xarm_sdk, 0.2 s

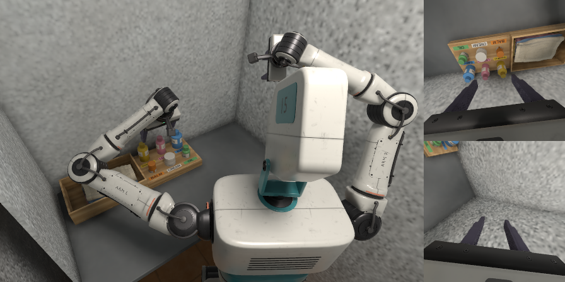R 512 -34 1297, 82 -3 -58, 58 -2 82, 57. L 451 372 1036, 41 27 -87, -54 84 0, 98. Base. Camera -302 205 1666, 75 -6 -66, -4 -100 4
right.set_servo_cartesian([511.6, -33.7, 1297.0, 125.2, 0.3, 88.1])
right.set_gripper_position(375)
left.set_servo_cartesian([451.1, 371.9, 1036.2, 179.8, 29.0, -147.2])
left.set_gripper_position(653)
base.move(0.0, 0.0, 0.0)

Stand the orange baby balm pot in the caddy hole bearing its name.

finish()
